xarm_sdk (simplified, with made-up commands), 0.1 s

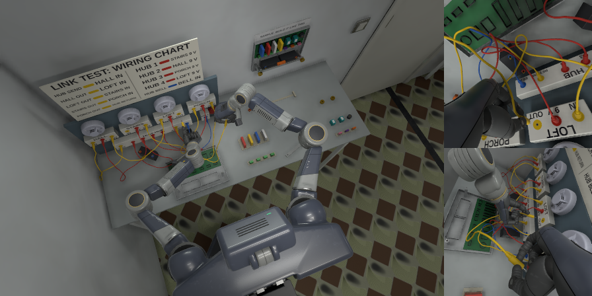R 596 -119 317, -7 -15 -99, 41 89 -17, 1, tips 18 34 106, 19 56 108, 6 45 63, -10 43 56, -22 42 51. L 684 73 217, 100 7 -1, -1 26 97, 0, tips 14 -39 125, 16 -56 126, 6 -44 67, -10 -41 60, -21 -41 54. Base. Camera 61 72 1474, 34 -10 -93, -36 -93 -3
right.set_servo_cartesian([595.8, -118.8, 317.5, -170.2, -0.1, 155.1])
right.set_gripper_position(10)
right.move_thumb(17.5, 34.4, 106.1)
right.move_index(18.6, 55.9, 107.6)
right.move_middle(6.5, 45.0, 62.7)
right.move_ring(-10.0, 43.4, 55.6)
right.move_little(-21.9, 41.7, 51.0)
left.set_servo_cartesian([683.7, 73.3, 216.5, 90.8, 15.0, 94.4])
left.set_gripper_position(0)
left.move_thumb(14.4, -38.8, 124.7)
left.move_index(16.1, -55.9, 126.0)
left.move_middle(6.4, -44.0, 66.7)
left.move_ring(-10.2, -41.1, 59.6)
left.move_little(-21.4, -40.5, 53.9)
base.move(0.0, 0.0, 0.0)

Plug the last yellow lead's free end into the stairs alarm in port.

right.set_servo_cartesian([596.0, -118.9, 317.4, -170.2, -0.1, 155.1])
right.set_gripper_position(0)
right.move_thumb(17.8, 39.3, 103.2)
right.move_index(19.6, 50.8, 104.7)
right.move_middle(6.5, 44.3, 63.5)
right.move_ring(-10.1, 43.7, 55.4)
right.move_little(-21.2, 40.8, 51.9)
left.set_servo_cartesian([700.2, 72.8, 214.6, 90.9, 15.1, 94.2])
left.set_gripper_position(1)
left.move_thumb(15.7, -48.7, 121.5)
left.move_index(17.1, -45.9, 123.0)
left.move_middle(6.4, -45.0, 64.7)
left.move_ring(-10.2, -42.0, 57.8)
left.move_little(-21.4, -41.5, 51.9)
base.move(0.0, -0.1, 0.0)
